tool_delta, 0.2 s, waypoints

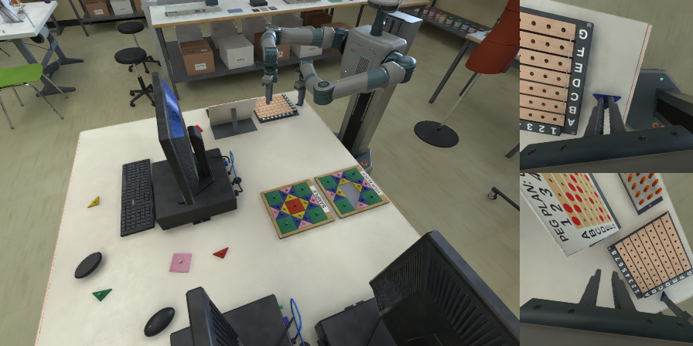R 56 780 1223, 0 100 -1, 35 1 94, 26. L 286 938 1448, 0 100 0, 77 0 63, 11. Base. Camera 959, 0 76 65, 100 0 0

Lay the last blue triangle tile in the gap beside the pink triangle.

R500500500500500500500 L496498476500500498496 B500500500
